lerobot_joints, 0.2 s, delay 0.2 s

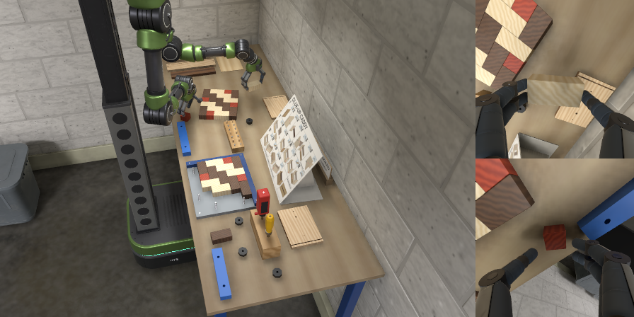R joints -67 -17 99 1 -41 -160, 186 109 63, -19 15 -97, -62 -78 0, 53, tips 0 -35 145, 12 34 146, -12 34 146. L joints -13 6 90 -22 -61 -145, 561 152 136, 0 1 -100, 95 30 0, 75, tips 0 47 145, 12 -46 147, -12 -46 147. Torso joints 841. Base. Camera 70 -1606 1345, 16 70 -69, 97 -22 0
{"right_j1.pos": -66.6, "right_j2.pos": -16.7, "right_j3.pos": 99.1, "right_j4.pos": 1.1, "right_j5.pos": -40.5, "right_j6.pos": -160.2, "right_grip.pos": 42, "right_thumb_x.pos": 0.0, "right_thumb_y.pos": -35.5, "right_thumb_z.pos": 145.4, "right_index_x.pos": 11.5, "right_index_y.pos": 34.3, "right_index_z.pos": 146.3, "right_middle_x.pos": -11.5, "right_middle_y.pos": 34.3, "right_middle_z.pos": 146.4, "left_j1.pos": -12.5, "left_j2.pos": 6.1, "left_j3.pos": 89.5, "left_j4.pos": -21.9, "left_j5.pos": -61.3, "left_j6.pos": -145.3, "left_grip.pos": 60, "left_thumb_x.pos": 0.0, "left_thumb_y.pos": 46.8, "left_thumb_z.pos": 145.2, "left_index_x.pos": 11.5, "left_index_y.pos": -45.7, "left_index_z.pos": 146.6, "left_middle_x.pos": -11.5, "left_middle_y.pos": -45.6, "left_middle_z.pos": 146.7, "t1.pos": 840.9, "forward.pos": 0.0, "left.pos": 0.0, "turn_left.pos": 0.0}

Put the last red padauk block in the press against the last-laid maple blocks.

{"right_j1.pos": -66.6, "right_j2.pos": -15.2, "right_j3.pos": 91.4, "right_j4.pos": 1.7, "right_j5.pos": -34.2, "right_j6.pos": -161.0, "right_grip.pos": 31, "right_thumb_x.pos": 0.0, "right_thumb_y.pos": -28.6, "right_thumb_z.pos": 145.4, "right_index_x.pos": 11.5, "right_index_y.pos": 28.4, "right_index_z.pos": 146.3, "right_middle_x.pos": -11.5, "right_middle_y.pos": 28.1, "right_middle_z.pos": 146.4, "left_j1.pos": -12.5, "left_j2.pos": 6.1, "left_j3.pos": 89.5, "left_j4.pos": -21.9, "left_j5.pos": -61.3, "left_j6.pos": -145.3, "left_grip.pos": 47, "left_thumb_x.pos": 0.0, "left_thumb_y.pos": 39.5, "left_thumb_z.pos": 145.1, "left_index_x.pos": 11.5, "left_index_y.pos": -39.1, "left_index_z.pos": 146.6, "left_middle_x.pos": -11.5, "left_middle_y.pos": -39.1, "left_middle_z.pos": 146.6, "t1.pos": 841.0, "forward.pos": 0.0, "left.pos": 0.0, "turn_left.pos": 0.0}
